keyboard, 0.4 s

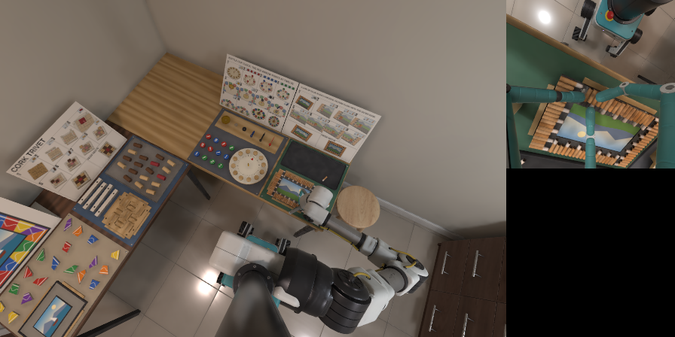R 228 1178 242, -12 99 7, -86 -14 50, 19, tips 0 -16 168, 14 8 167, -14 8 167. Camera 1178, 0 93 36, 100 0 0

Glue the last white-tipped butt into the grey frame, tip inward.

> d31 r25 w31 k2 e40 l1 x1
